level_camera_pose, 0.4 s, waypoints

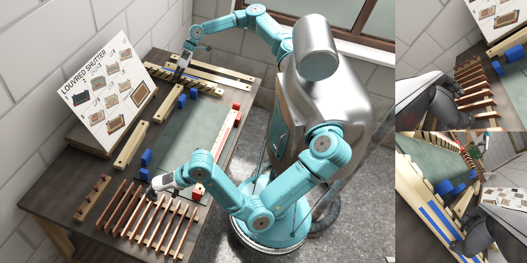R -23 993 1205, -24 97 10, -37 0 -93, 32, tips 15 24 124, 21 70 125, 5 71 125. L -48 918 501, 0 100 0, 100 0 6, 45, tips 15 -17 124, 21 -77 125, 4 -77 126. Base. Camera 1040, 5 76 65, 100 -7 0
R494748551476597510463500407032t500500500i500500500m500500500 L488729375500600500600500506045t500500500i500500500m500500500 B500500500

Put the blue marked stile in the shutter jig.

R514734541475597506477500403017t502526491i500482495m500491497 Li500499500
